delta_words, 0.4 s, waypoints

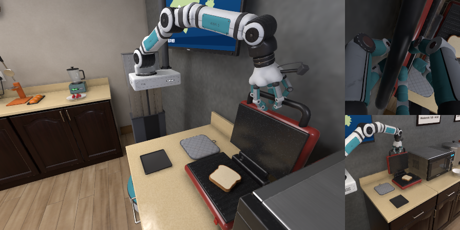R 345 229 517, 34 94 -2, -91 33 26, 37, tips 0 -29 147, 24 -8 147, 15 21 147, -14 20 147, -24 -8 147. Camera 1492, -2 45 89, 100 5 0

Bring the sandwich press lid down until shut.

R left 70 down 1 near 27 tipright 1 close 15t500508497i493502496m496494496r504494496l507502496
